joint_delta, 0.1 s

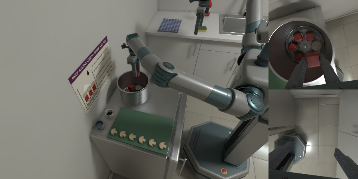R joints -15 131 39 109 -47 92 -140, 451 -356 342, 0 0 -100, 0 -100 0, 128. L joints 114 18 -109 63 -64 91 43, 731 139 200, -1 0 -100, 3 -100 0, 39. Torso joints 622. Base. Camera 283 869 939, 38 -57 -73, -88 -47 -9

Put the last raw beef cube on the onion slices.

R500500500500501500500500 L496487501479496499493499 B500500500
